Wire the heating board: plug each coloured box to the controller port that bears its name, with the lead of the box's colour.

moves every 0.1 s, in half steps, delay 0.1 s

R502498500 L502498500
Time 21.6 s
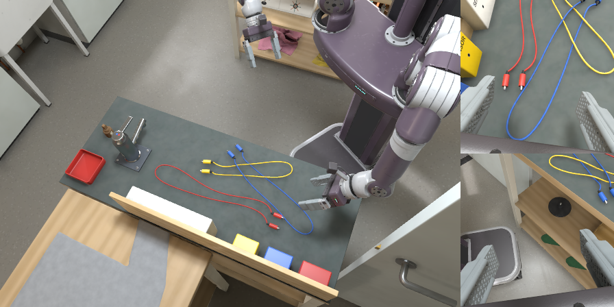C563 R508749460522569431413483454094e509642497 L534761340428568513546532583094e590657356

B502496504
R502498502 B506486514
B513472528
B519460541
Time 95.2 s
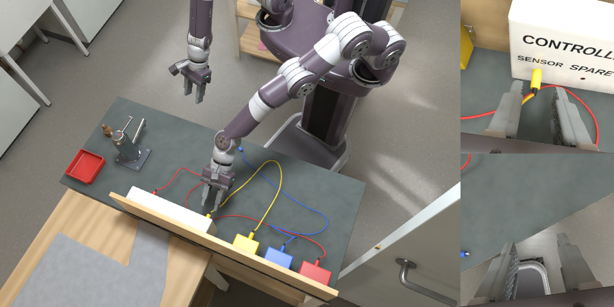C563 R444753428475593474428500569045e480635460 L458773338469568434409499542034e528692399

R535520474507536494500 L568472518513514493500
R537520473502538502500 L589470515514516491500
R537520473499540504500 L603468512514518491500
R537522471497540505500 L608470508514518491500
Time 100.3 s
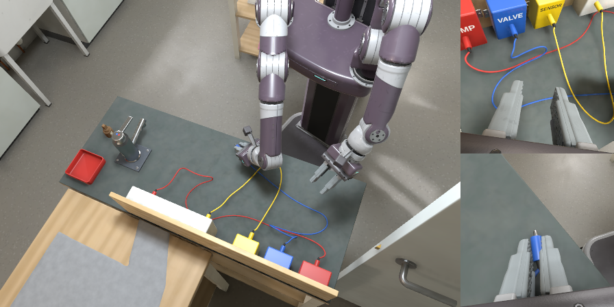C563 R481790397455571554577500564012e511704417 L540748341445575463444500583034e582647401

R501450504
R501428504
R501422504
R501448504
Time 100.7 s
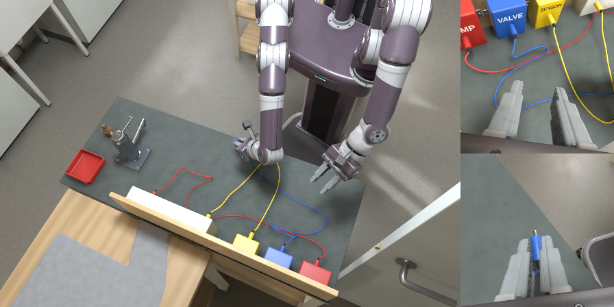C563 R481779397455571553576500565012e512695418 L540748341445575463444500583034e582647401

R498478502
hold
hold
R496494501500492500500e504498507
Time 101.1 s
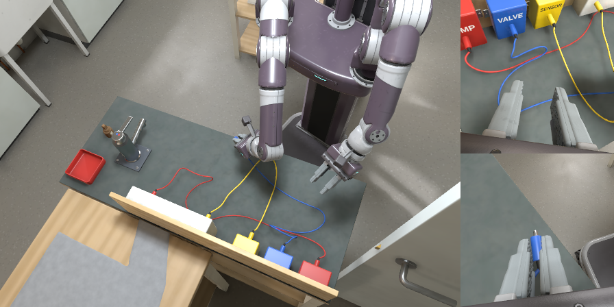C563 R481774397455571554577500564012e512690419 L540748340445575463444500583034e582647401

R493488497500484500500
R484486491500476500500
R472486484500468500500
R464490477498464500500
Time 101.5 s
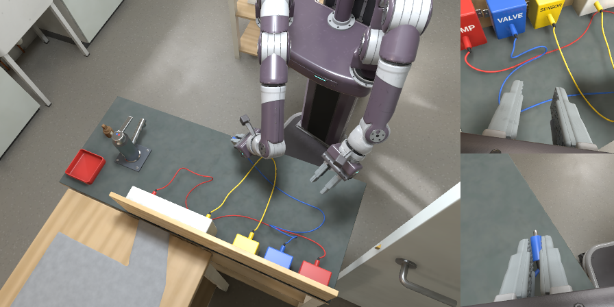C563 R479772395448571548567500574012e512688420 L540748341445575463444500583034e582647401

R460492476498462500500
R459494474500462500500
R457496475500462500500
R457498473498462500500
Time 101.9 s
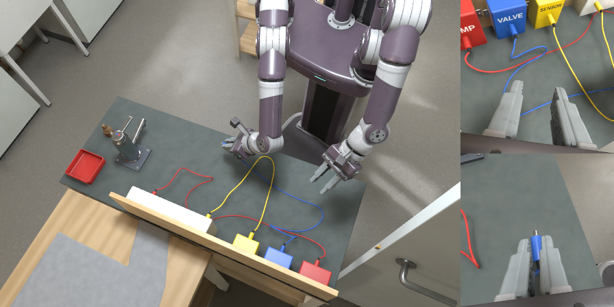C563 R470771389437571532545500589012e512685422 L540748341445575463444500583034e582647401

R457498473498462500500
R458498470500462500500
R457500471500460500500
R457500471498460500500
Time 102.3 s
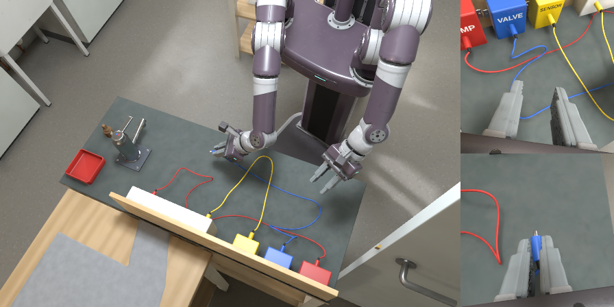C563 R461771383431571514519499598012e509683424 L540748341445575463444500583034e582647401

R458502470498462498500
R460502470500462498500
R458504470500462500500
R458502470498462500500
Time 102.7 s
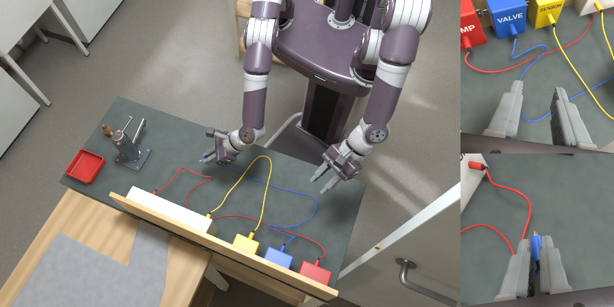C563 R453772376430571494491499600012e504681427 L540748341445575463444500583034e582647401

R460502470498462500500
R462504470498462500500
R462504470498462500500
R463506471500462498500
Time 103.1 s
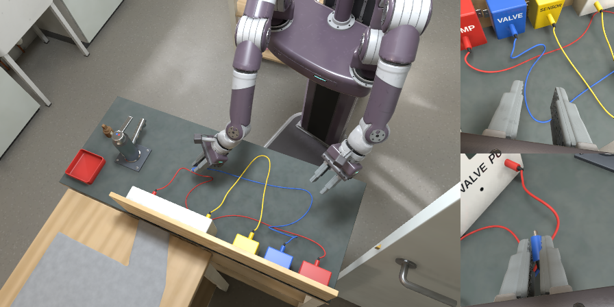C563 R444773369434571475464500593012e498682429 L540748341445575463444500583034e582647401

R462506470500462498500
R464506469498460500500
R464504469498460500500
R467506471498462498500
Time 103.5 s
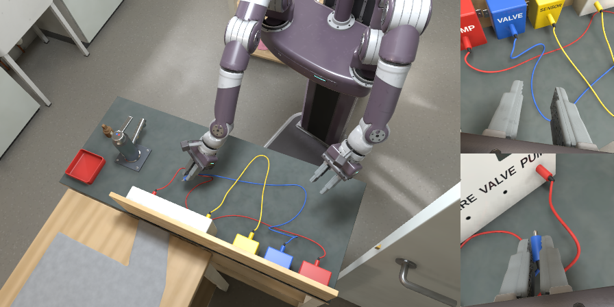C563 R437775362444571458439500580012e491685432 L540748341445575463444500583034e582647401

R467506471500462498500
R469508470500462500500
R473508471498462500500
R478508474498466500500
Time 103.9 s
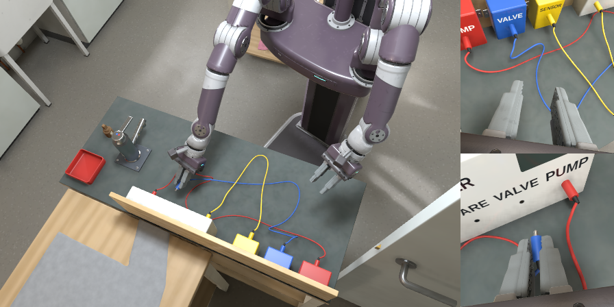C563 R430777356458572445420500560012e483690433 L540748341445575463444500583034e582647401

R481506480498470500500
R488504484498478498500
R494504491498486498500
R497500497500494500500
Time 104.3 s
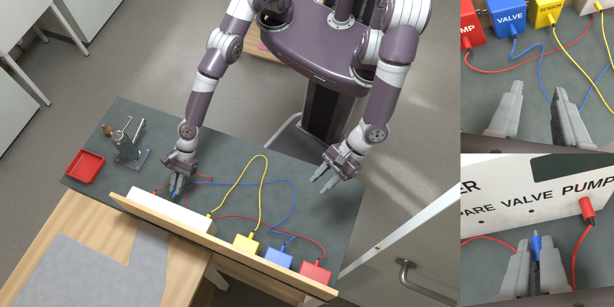C563 R427778351470571437410500543012e478696434 L540748341446575463444500583034e582647401

hold
hold
hold
hold
R497502495498498500500
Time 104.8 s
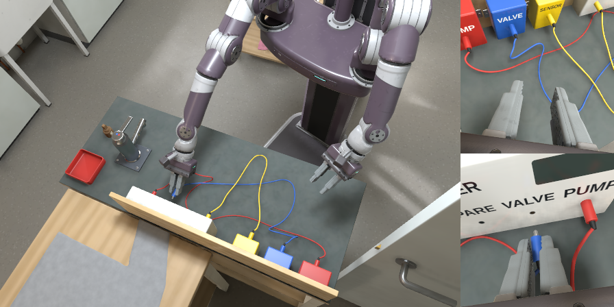C563 R427779351471572436409500542012e477697434 L540748341445575463444500583034e582647401

R495504485
R491502479
R492500481
R495498485
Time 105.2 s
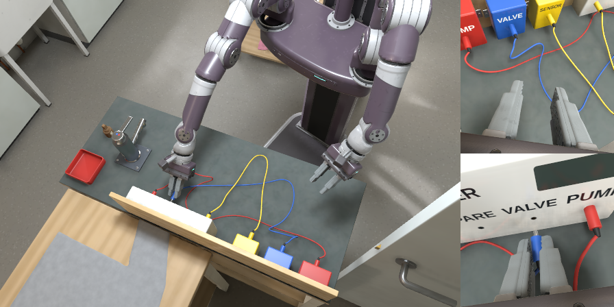C563 R426780348471571436409500541012e475699432 L540748341446575463444500583034e582647401

R495498489
R496496493
R496498493
R496496491
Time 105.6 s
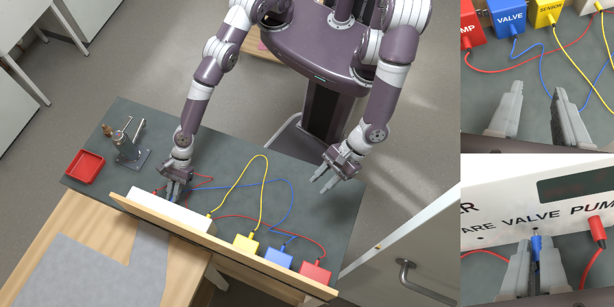C563 R424780345471571436409500541012e474699429 L540748341446575463444500583034e582647402

R495498489
R493498487
R492498483
R489498480
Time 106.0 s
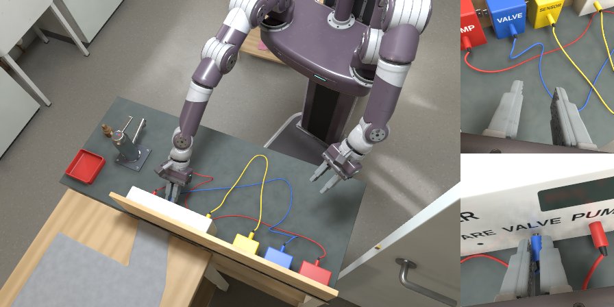C563 R424780344471572436409500541012e473699427 L540747341445575463444500583034e582647401

R489496478
R492494481
R492492481495500503500
hold
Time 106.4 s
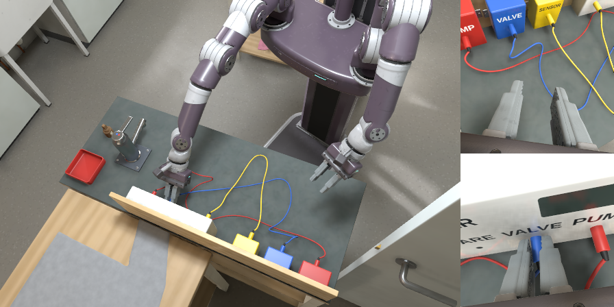C563 R423780343472573437409500541012e472699425 L540747341445575463444500583034e582648401

hold
R495494489
R500496498
R500496502
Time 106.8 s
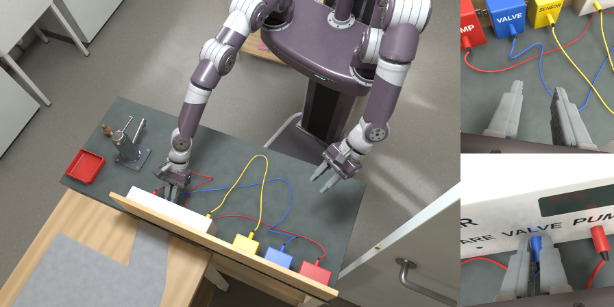C563 R423780343472572437409500541012e472699426 L540747341445575463444500583034e582648401

R503496505
hold
hold
hold
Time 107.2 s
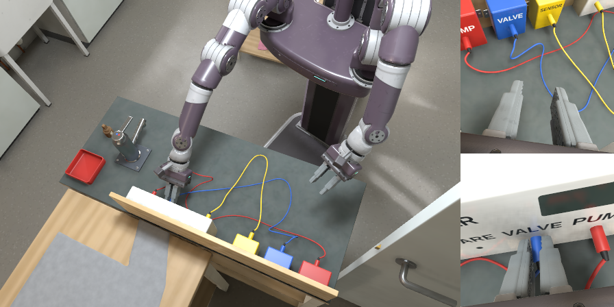C563 R423780343471571436409500541012e473700428 L540748340446576463444500583034e582647401

R503496505
hold
hold
R503498503500500500517
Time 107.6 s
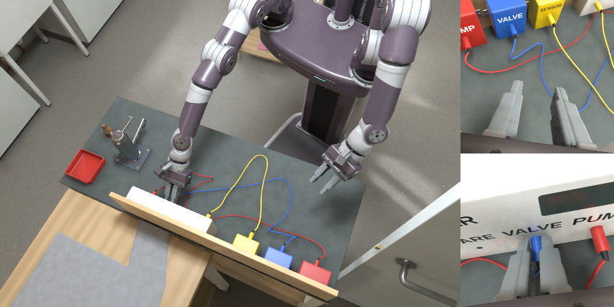C563 R423780343471571435409500541012e473700428 L540748340446575463444500583034e582647402

R503498503498500500521
R504492507
R505484515
R510476526
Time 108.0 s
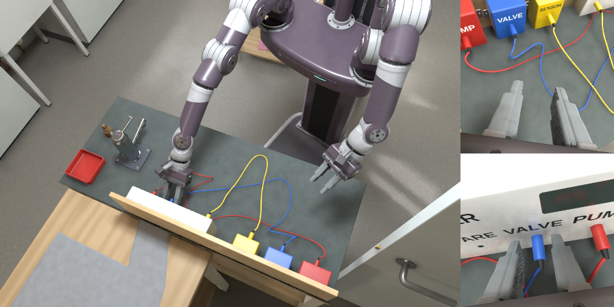C563 R424779343471570435409500541033e474700428 L540747341445575463444500583034e582647402

R514470534
R517464539
R520462543502498500526
R523458548
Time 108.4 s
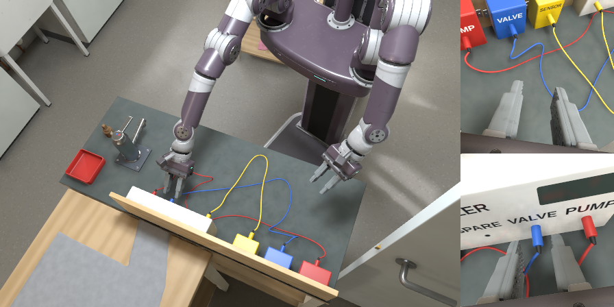C563 R426774349471570435409500541033e477694434 L540748341445575463444500583034e582647401

R526452553
R528446559
R529444565
R529450563
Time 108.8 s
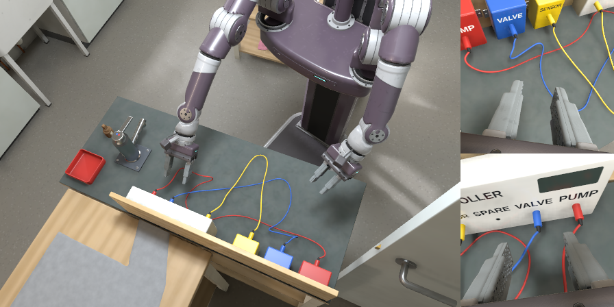C563 R431764360471570435409500540059e482684443 L540748341445575464444500583034e582647401

R527458555
R520468543
R512478528
R507488515
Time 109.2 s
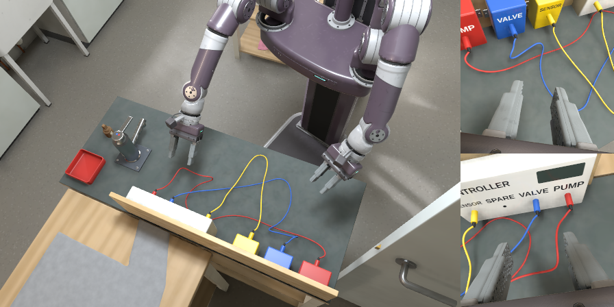C563 R436755371471570435409500540059e488675453 L540747341445575463444500583034e582647401

hold
hold
hold
R501498504
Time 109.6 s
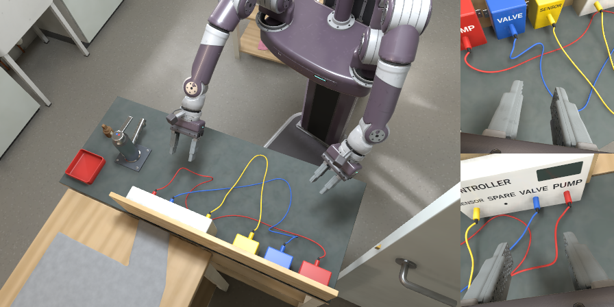C563 R437754372471570435408500540059e489673454 L540748341446575463444500583034e582648401

hold
hold
hold
L500498502
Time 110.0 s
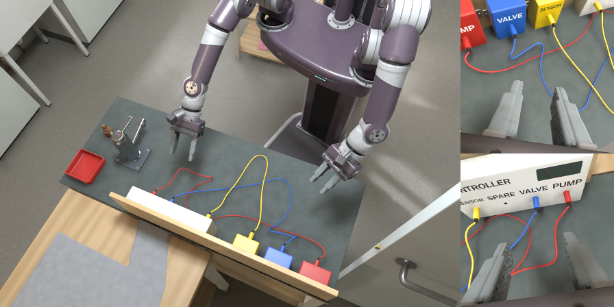C563 R437754373471570435408500540059e489673455 L540748341446575463444500583034e582647401

hold
hold
hold
hold
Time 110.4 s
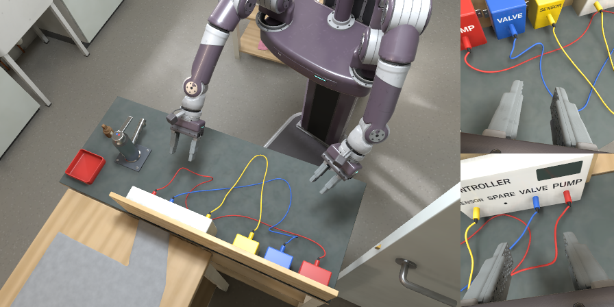C563 R437754373471570435408500540059e489673455 L540747341446575463444500583034e582647401

hold
hold
hold
hold
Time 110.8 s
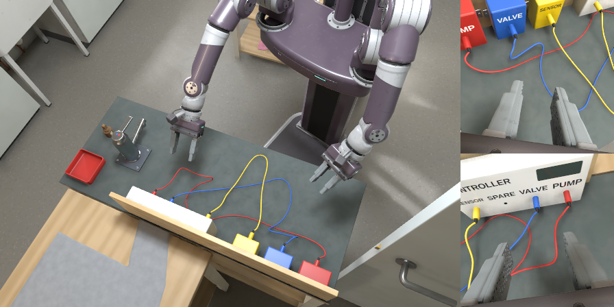C563 R437754373471570435408500540059e489673455 L540747341446575463444500583034e582647401

done
